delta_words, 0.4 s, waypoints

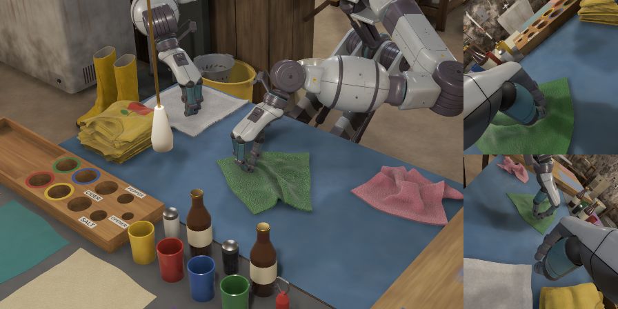R -144 915 1639, 0 100 0, 49 0 -87, 4, tips 22 46 153, 30 70 155, 6 70 154. L 21 983 1454, 1 100 0, 76 0 65, 0, tips 21 -48 153, 30 -66 154, 6 -69 154. Base. Camera 1805, -2 55 84, 100 3 0

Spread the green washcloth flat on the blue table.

R right 0 open 1t500499501i500499500m500500500 L left 11 down 3 away 42 tipaway 1 cw 1t501500500i500499500m500500500
